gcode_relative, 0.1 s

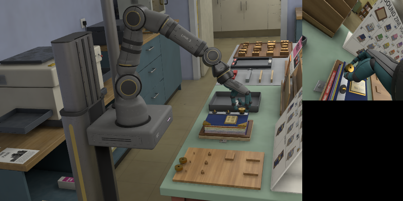R 496 -4 73, -1 1 -100, 95 -32 -1, 17, tips 13 19 104, 13 61 106, 5 37 62. Base. Camera 635 -1274 588, -34 88 -34, 94 32 -10

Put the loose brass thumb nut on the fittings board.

G91 G1 X0.0 Y-0.4 Z0.0 A-0.2 B-0.1 C-11.1 S17.2
